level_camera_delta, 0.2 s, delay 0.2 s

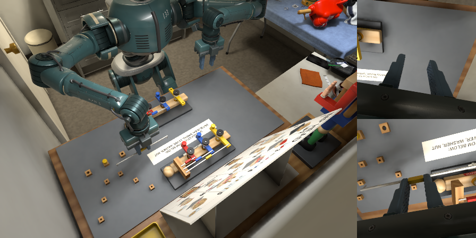R -105 688 382, 1 100 -1, 82 0 57, 25. L 134 652 773, 1 100 0, 89 0 46, 39. Base. Camera 1699, 2 80 59, 100 -2 0

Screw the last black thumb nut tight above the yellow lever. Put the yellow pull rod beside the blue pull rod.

R531491588501500500475 L529490521501486500500 B500500500
